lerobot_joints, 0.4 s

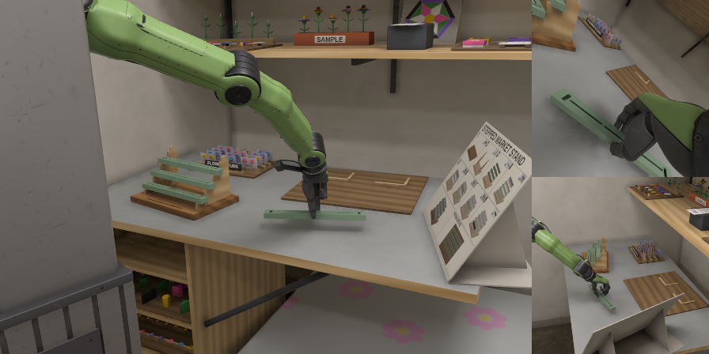R joints -48 60 36 19 98, 33 -758 53, -6 -4 -100, 63 -77 0, 23, tips 16 28 124, 24 66 126, 7 65 125, -10 38 62. Torso joints 811. Base. Camera -862 192 559, 72 -63 -30, -67 -75 -3
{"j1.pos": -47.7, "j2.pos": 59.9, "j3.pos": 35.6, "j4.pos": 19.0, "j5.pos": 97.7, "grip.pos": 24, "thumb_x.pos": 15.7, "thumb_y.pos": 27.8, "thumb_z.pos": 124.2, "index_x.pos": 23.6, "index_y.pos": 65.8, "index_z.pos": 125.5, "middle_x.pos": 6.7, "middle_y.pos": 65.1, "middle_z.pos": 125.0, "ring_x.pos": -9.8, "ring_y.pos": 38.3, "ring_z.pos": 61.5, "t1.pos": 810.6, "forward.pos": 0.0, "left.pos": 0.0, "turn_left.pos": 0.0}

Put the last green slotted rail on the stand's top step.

{"j1.pos": -47.2, "j2.pos": 59.7, "j3.pos": 35.2, "j4.pos": 19.1, "j5.pos": 97.3, "grip.pos": 8, "thumb_x.pos": 16.1, "thumb_y.pos": 33.8, "thumb_z.pos": 123.0, "index_x.pos": 23.4, "index_y.pos": 64.5, "index_z.pos": 124.7, "middle_x.pos": 6.5, "middle_y.pos": 61.4, "middle_z.pos": 123.6, "ring_x.pos": -9.8, "ring_y.pos": 38.3, "ring_z.pos": 61.6, "t1.pos": 813.6, "forward.pos": 0.0, "left.pos": 0.0, "turn_left.pos": 0.0}
